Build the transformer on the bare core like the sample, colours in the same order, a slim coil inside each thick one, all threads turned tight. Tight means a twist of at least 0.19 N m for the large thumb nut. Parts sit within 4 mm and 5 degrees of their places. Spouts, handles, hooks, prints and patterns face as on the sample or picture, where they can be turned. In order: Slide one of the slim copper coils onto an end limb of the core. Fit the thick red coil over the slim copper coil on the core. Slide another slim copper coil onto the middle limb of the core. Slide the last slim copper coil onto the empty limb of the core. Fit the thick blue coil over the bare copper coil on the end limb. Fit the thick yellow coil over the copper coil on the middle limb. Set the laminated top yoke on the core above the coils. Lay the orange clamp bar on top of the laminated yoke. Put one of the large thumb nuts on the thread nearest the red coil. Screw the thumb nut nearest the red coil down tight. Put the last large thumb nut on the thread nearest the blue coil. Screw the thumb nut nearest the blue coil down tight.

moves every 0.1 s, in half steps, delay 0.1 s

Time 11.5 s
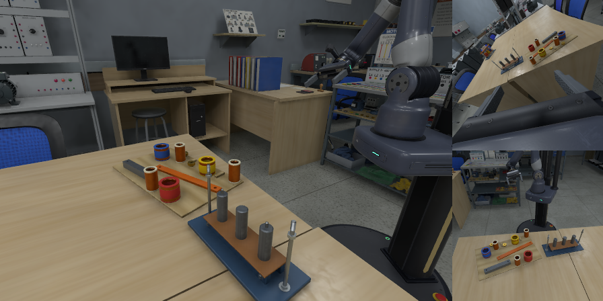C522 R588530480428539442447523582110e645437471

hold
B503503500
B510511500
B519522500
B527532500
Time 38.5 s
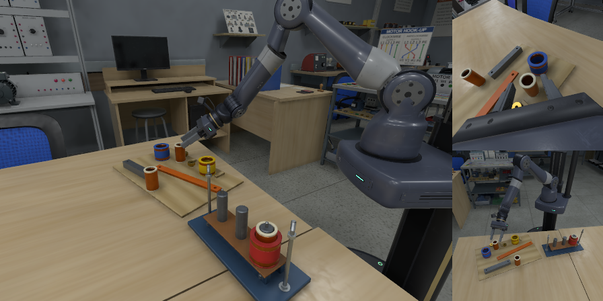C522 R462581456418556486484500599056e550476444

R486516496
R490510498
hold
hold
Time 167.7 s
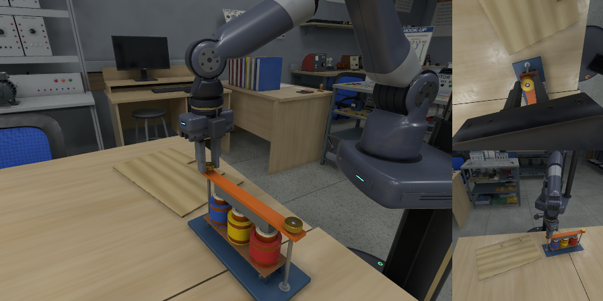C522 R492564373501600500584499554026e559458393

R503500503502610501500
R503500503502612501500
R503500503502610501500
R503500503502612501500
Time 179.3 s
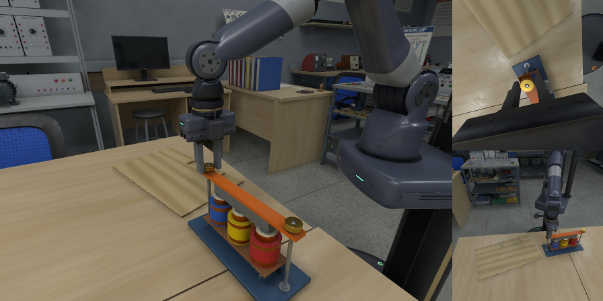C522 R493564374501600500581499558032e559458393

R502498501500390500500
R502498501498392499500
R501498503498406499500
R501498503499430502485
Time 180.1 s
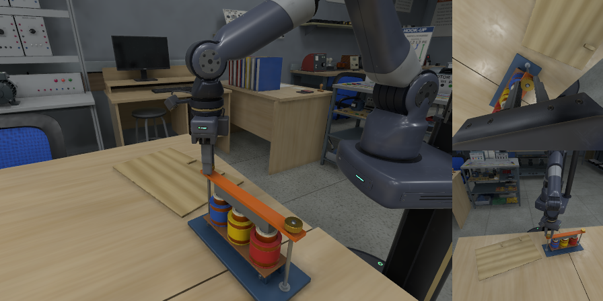C522 R492564374500600500517500599026e559458393

R503498503500610500500
R503498503500610500500
R503498503500612500500
R503498503500614500500
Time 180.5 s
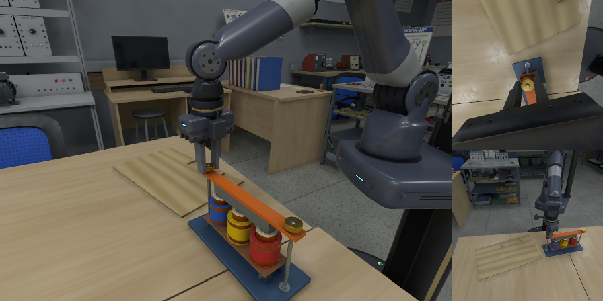C522 R492564374500600500584500554026e559458393

R503498503500610500500
R503498503500610500500
R503500503500612500500
R503500503500612500500
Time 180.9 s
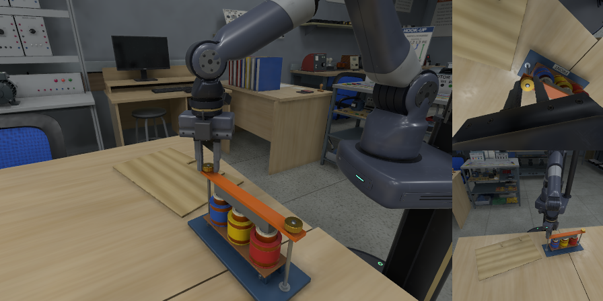C522 R492565374500600500597500474026e559458393

R503498503500610500500
R503498503500612500500
R503498503500610500500
R503498503500610500500
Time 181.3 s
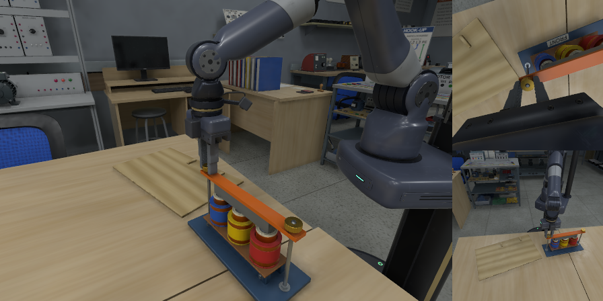C522 R492565374500600500546500411026e559458393

R503498503501612498500
R503498503501610498500
R503498503500612500500
R503498503502612501500
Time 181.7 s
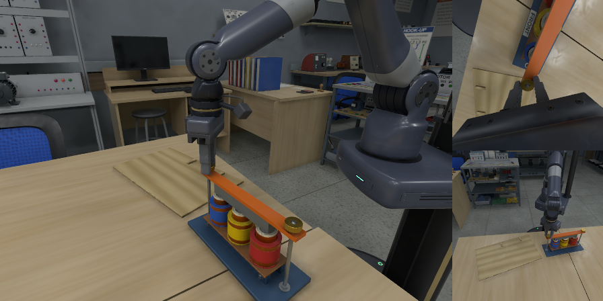C522 R492565374500600500465500406026e559458393

R504500502503612499500
R504500502501612498500
R504498502501610498500
R503498503501612498500
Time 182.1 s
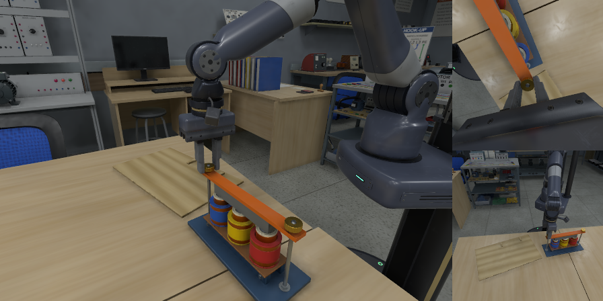C522 R492565374500600500407500463026e559458393

R504498502501612498500
R504498502501612498500
R504498502501612498500
R504500502500612500500
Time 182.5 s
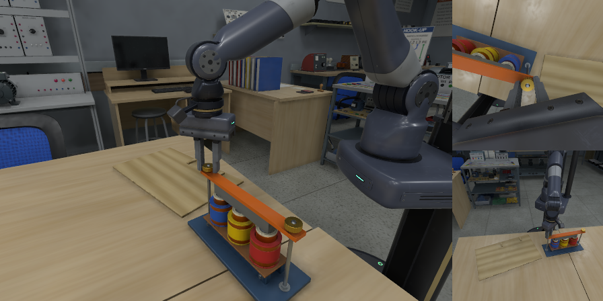C522 R492565374500600500410500543026e559458393

R504500502500598500500
R503500503500578500500
R503500503500548500500
hold
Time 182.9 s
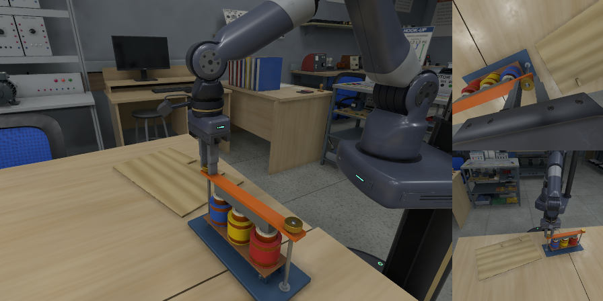C522 R493565374501600500453500588027e559458393

hold
hold
R500498500500502500510
R500498500500502500508
hold
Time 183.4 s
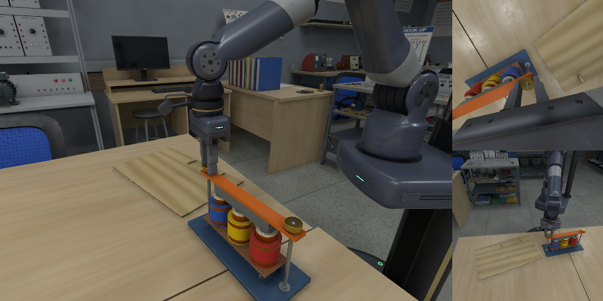C522 R493565374501600500456500590027e559458393

R501500503500502500500
hold
R502498501
hold
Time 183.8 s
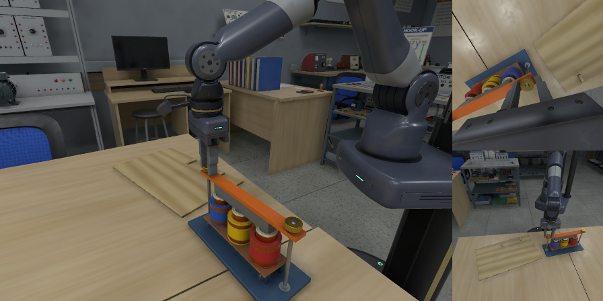C522 R492565374501600500457500590034e559459393

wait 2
R503484503
R503466503500500500526
R505442502
R510426502
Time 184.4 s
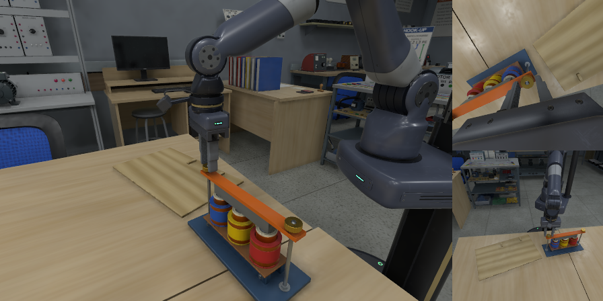C522 R492561374501600500457500590038e560457393

R525424507
R542434514
R563448521
R576456525
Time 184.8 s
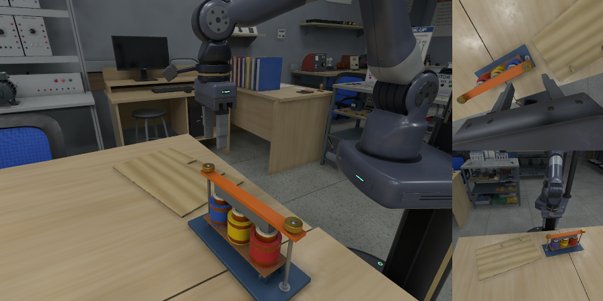C522 R497547375501600500457500590060e569450396

R575464523
R564472520
R546482514
R530488511
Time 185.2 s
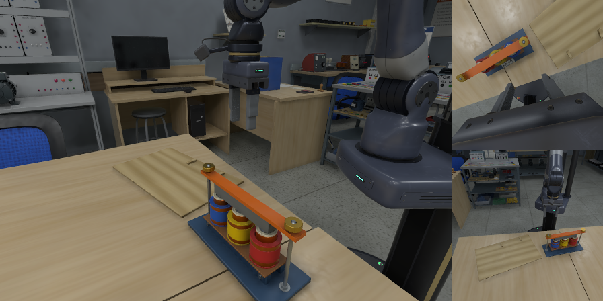C522 R513539380500600500457500590060e584441401

R515494507
R505498502
hold
hold
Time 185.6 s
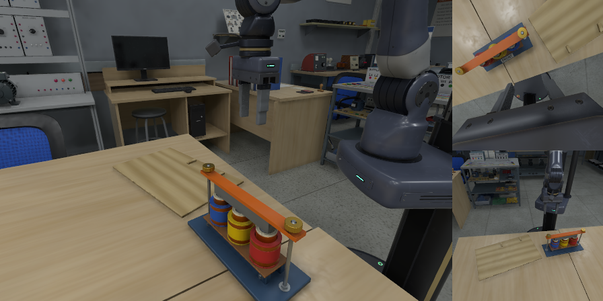C522 R517537381501600500457500590060e588440402

hold
hold
hold
hold
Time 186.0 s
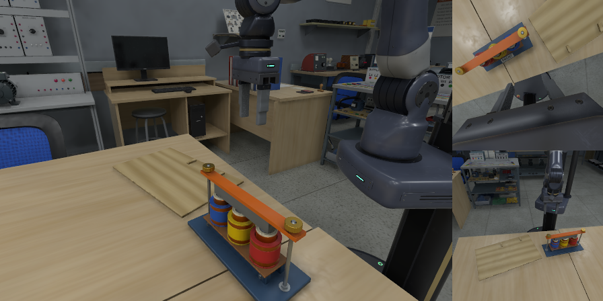C522 R517537381501600500457500590060e588440402

hold
hold
hold
hold
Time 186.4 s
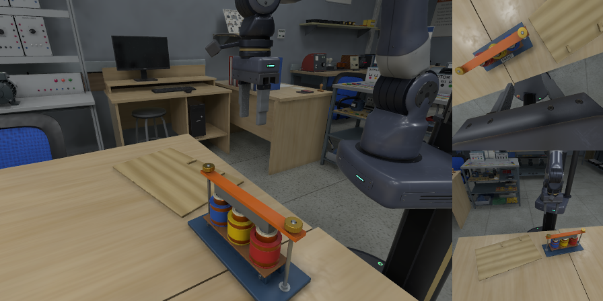C522 R517537381501600500457500590060e588440402

done
